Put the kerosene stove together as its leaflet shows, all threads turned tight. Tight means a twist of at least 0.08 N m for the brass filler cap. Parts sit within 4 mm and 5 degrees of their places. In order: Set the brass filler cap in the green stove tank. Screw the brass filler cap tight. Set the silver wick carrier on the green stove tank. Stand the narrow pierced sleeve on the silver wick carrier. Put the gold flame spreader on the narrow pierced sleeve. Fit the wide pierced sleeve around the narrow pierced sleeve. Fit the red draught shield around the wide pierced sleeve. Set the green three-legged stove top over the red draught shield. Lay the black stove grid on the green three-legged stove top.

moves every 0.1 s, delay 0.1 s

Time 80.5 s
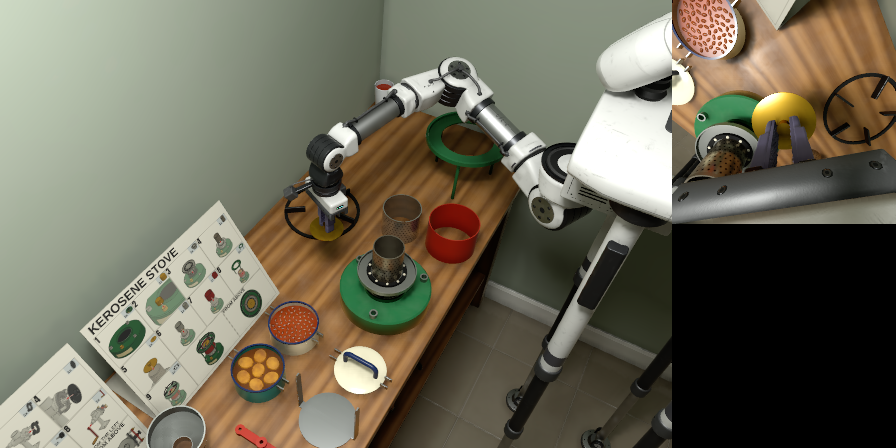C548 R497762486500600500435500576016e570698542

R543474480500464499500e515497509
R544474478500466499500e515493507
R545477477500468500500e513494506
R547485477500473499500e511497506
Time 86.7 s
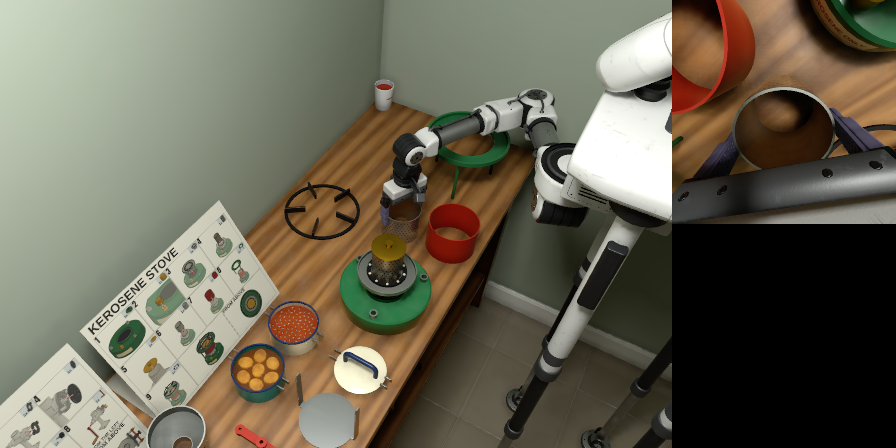C548 R544796528500600500416500446105e628733562

R500500500500500500490
R500500500500500500490
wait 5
R500484500
R500467499
R500452498
R500447497
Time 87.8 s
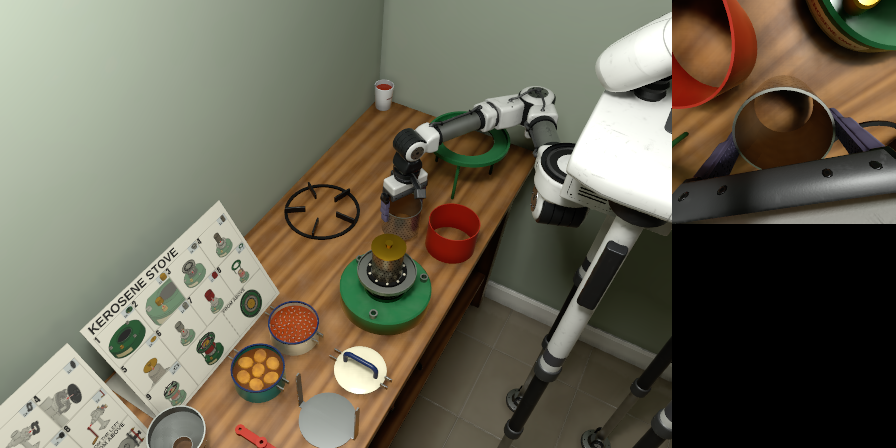C548 R544788528500600500416500446105e628728563

R499445495e496469500
R498445492e493467499
R497446489e490467498
R496447485
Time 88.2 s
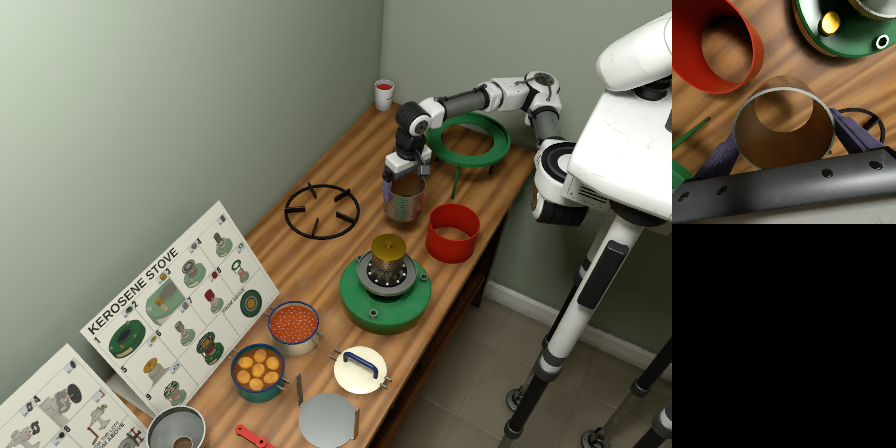C548 R543766525500600500416500446105e625716562

R495449479
R493453473e478471495
R492459466e474470493
R490466460e469471491
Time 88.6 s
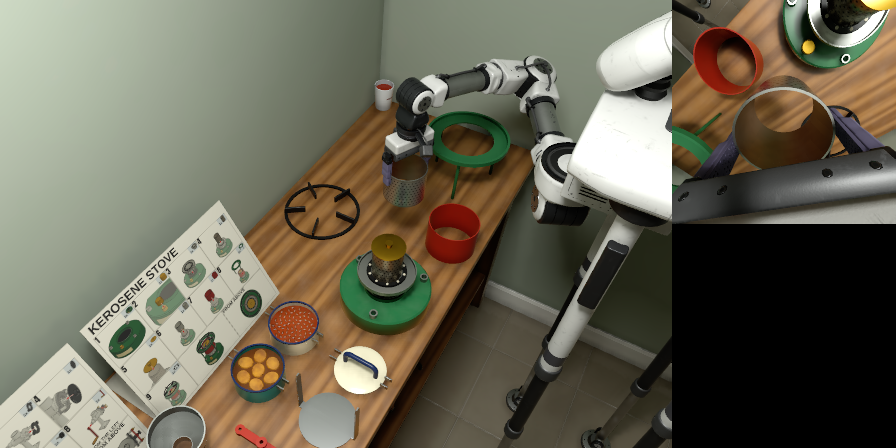C548 R541746517500600500416500446105e617704560

R489476454e464475490
R487484450500500500500e460477488
R487491447e458479485
R487495446e456481482
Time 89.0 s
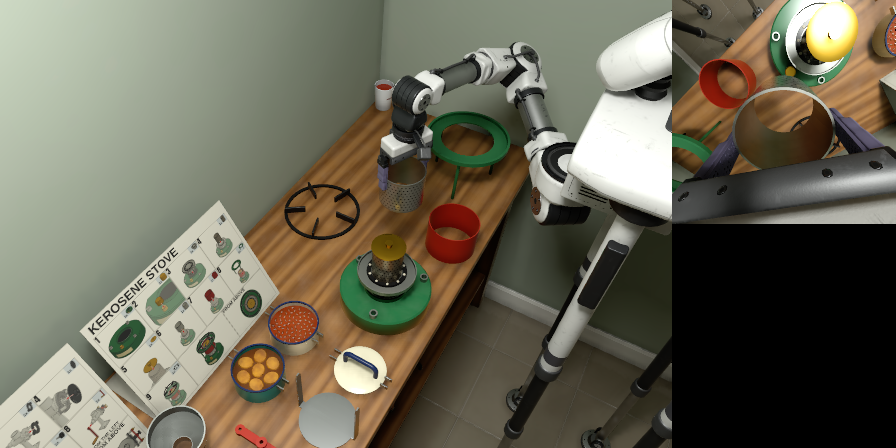C548 R537737498500600501416500446105e601694555

R487497446e456482479
R487499447e452492479
R489504456e455506483
R492509468
